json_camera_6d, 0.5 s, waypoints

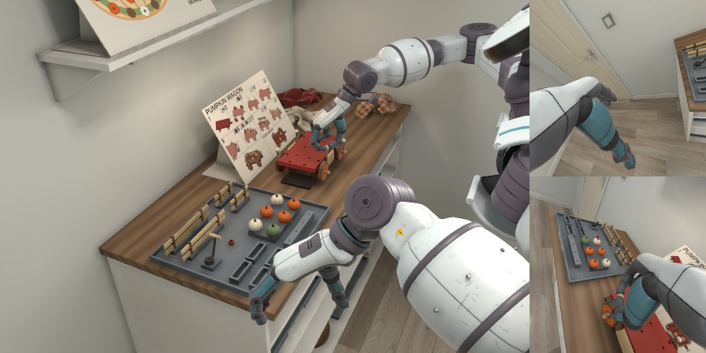R 201 -88 1525, 5 85 52, -96 19 -21, 0, tips 24 44 133, 28 71 135, 9 56 78. L 64 225 820, 5 84 53, 100 -9 4, 119, tips 21 14 152, 30 -130 154, 6 -130 154. Base. Camera 897, -6 -85 -53
{"right": {"position": [0.201, -0.088, 1.525], "rotation": [0.278, 0.493, -0.824, -0.959, 0.186, -0.213], "gripper": 0.000, "thumb": [0.024, 0.044, 0.133], "index": [0.028, 0.071, 0.135], "middle": [0.009, 0.056, 0.078]}, "left": {"position": [0.064, 0.225, 0.820], "rotation": [-0.079, -0.530, 0.844, 0.996, -0.085, 0.040], "gripper": 0.119, "thumb": [0.021, 0.014, 0.152], "index": [0.030, -0.130, 0.154], "middle": [0.006, -0.130, 0.154]}, "base": [0.000, 0.000, 0.000]}

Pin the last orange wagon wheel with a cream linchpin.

{"right": {"position": [0.208, -0.073, 1.561], "rotation": [0.287, 0.492, -0.822, -0.956, 0.196, -0.216], "gripper": 0.000, "thumb": [0.025, 0.049, 0.131], "index": [0.028, 0.066, 0.133], "middle": [0.009, 0.056, 0.078]}, "left": {"position": [0.064, 0.224, 0.819], "rotation": [-0.080, -0.529, 0.845, 0.996, -0.085, 0.041], "gripper": 0.119, "thumb": [0.021, 0.014, 0.152], "index": [0.030, -0.130, 0.154], "middle": [0.006, -0.130, 0.154]}, "base": [0.000, 0.000, 0.000]}
